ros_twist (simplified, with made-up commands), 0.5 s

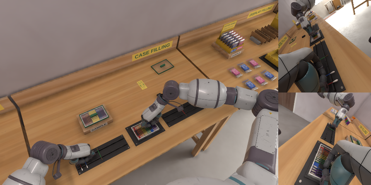R 627 -223 14, -3 0 -100, 11 99 0, 0, tips 24 46 133, 27 70 135, 9 55 83. L 630 169 10, -1 0 -100, -4 100 0, 0, tips 24 -50 133, 28 -67 135, 9 -54 88. Base. Camera 200 160 1025, 51 -35 -79, -53 -85 3

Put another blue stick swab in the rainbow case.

right_twist: {linear: {x: 0.000, y: 0.000, z: 0.018}, angular: {x: 0.00, y: 0.00, z: 0.00}}
right_gripper: {position: 0.000}
right_thumb: {thumb_x: 0.000, thumb_y: 0.000, thumb_z: 0.000}
right_index: {index_x: 0.000, index_y: 0.002, index_z: 0.000}
right_middle: {middle_x: 0.000, middle_y: -0.001, middle_z: 0.009}
left_twist: {linear: {x: 0.000, y: 0.000, z: 0.019}, angular: {x: 0.00, y: 0.00, z: 0.00}}
left_gripper: {position: 0.000}
left_thumb: {thumb_x: 0.000, thumb_y: 0.000, thumb_z: 0.000}
left_index: {index_x: 0.000, index_y: 0.000, index_z: 0.000}
left_middle: {middle_x: 0.000, middle_y: 0.001, middle_z: -0.002}
cmd_vel: {linear: {x: 0.000, y: 0.000}, angular: {z: 0.000}}
